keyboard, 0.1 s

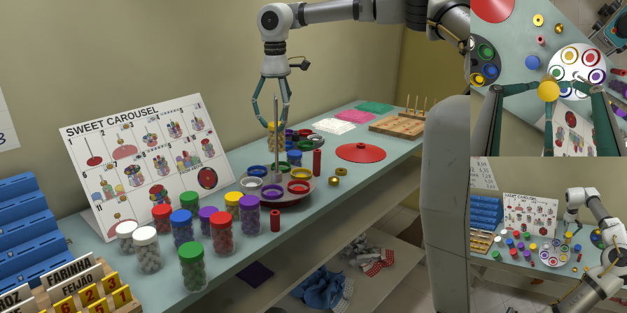R 99 348 989, 0 100 1, -65 1 -76, 43, tips 0 -28 198, 24 14 199, -24 14 199. Base. Camera 527, -3 41 91, 100 6 0

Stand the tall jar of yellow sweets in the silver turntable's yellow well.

> d13 f1 s19 x15
